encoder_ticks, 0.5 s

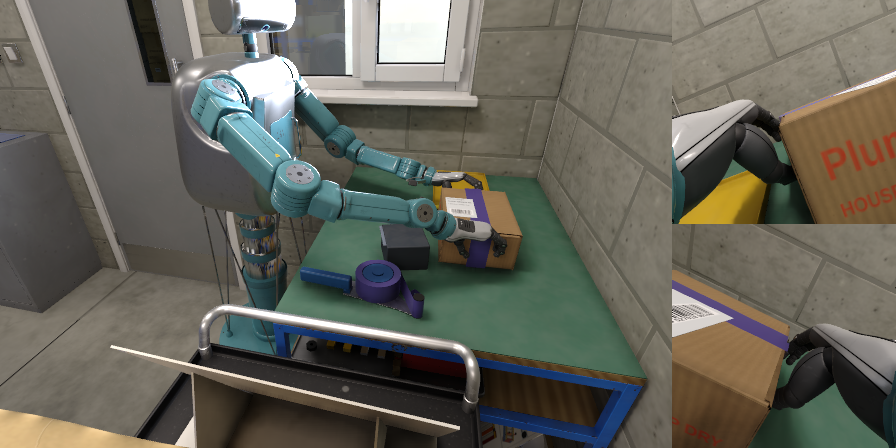R joints 63 34 -72 59 -141 18 -126, 706 -239 884, 35 32 -88, 94 -8 34, 55, tips 15 12 124, 21 82 125, 4 82 125. L joints 44 2 -34 52 -40 -12 85, 709 46 884, 59 -39 -70, -79 -10 -61, 51, tips 10 -16 124, 18 -81 125, 4 -81 125. Torso joints 333. Base. Camera 516 -1061 1409, -18 85 -49, 98 20 -3
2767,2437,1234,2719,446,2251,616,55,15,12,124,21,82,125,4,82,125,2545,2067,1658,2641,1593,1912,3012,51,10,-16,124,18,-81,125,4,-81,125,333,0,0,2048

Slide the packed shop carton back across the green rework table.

2763,2413,1232,2687,449,2225,615,40,28,18,124,23,80,125,4,82,125,2535,2023,1725,2595,1517,1967,3014,53,15,-13,125,21,-81,125,4,-81,125,333,0,0,2048
